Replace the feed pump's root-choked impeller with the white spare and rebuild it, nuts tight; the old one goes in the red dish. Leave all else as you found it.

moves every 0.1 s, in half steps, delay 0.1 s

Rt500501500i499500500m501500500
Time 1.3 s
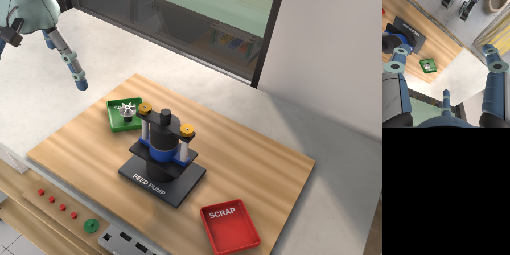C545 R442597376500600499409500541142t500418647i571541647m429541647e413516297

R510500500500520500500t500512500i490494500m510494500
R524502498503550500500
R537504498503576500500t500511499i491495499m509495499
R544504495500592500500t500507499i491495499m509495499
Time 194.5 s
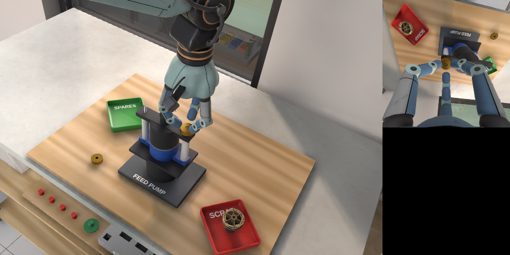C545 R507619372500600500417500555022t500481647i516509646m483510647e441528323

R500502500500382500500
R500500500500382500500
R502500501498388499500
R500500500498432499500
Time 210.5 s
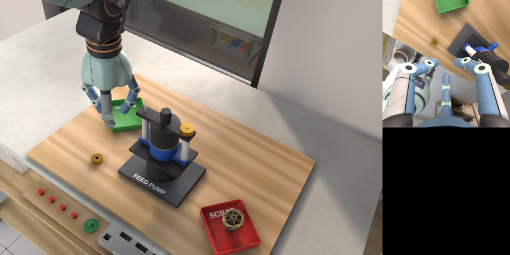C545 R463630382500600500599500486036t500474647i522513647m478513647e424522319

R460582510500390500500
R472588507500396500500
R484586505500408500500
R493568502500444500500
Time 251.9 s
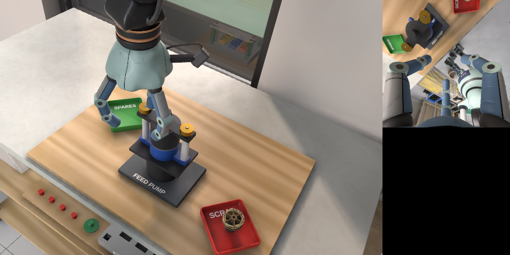C545 R486602354500600500468500405067t500459647i536520646m464520647e417517305

hold
hold
hold
hold
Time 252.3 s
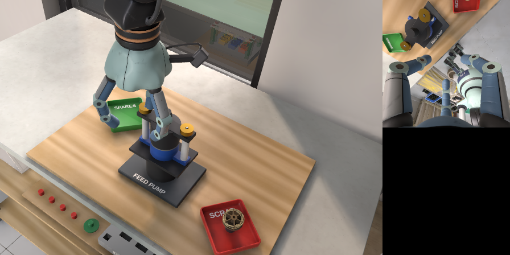C545 R486602354500600500468500405067t500459647i536520646m464520647e417517305

hold
hold
hold
hold
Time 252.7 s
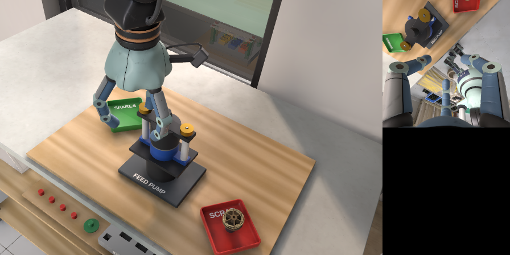C545 R486602354500600500468500405067t500459647i536520646m464520647e417517306

hold
hold
hold
hold
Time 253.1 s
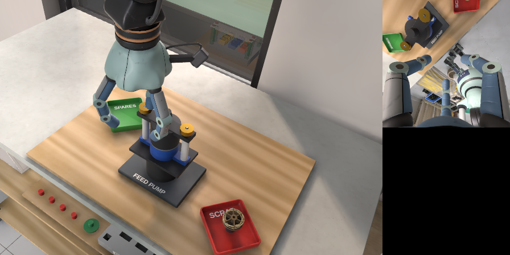C545 R486602354500600500468500405067t500459647i536520646m464520647e417517306

done
